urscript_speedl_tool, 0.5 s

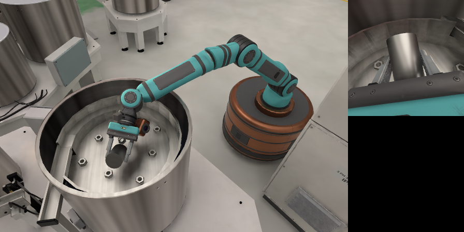R -209 711 453, -20 45 -87, -98 -16 14, 60. Camera 1141, 0 73 68, 100 0 0

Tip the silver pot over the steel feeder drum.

speedl(in_tool([0.085, -0.078, -0.063, 0.19, -0.35, -0.16]), a=5)
rq_move(140)
